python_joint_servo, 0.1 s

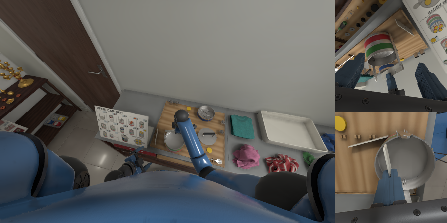R joints -26 5 107 -1 -110 -63, 423 -48 193, 3 0 -100, -100 2 -3, 2. L joints 10 -59 144 31 -54 -85, 233 148 241, 59 -32 -74, 76 52 38, 94. Torso joints 827. Base. Camera 100 5 940, 55 4 -84, 7 -100 0
right.servo_j([-0.461, 0.084, 1.867, -0.012, -1.925, -1.093])
right.gripper.move(0.002)
left.servo_j([0.174, -1.028, 2.511, 0.545, -0.943, -1.482])
left.gripper.move(0.094)
torso.move(0.827)
base.move(0.000, 0.000, 0.000)

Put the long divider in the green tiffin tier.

right.servo_j([-0.490, 0.018, 1.861, -0.002, -1.878, -1.000])
right.gripper.move(0.000)
left.servo_j([0.174, -1.025, 2.511, 0.544, -0.946, -1.480])
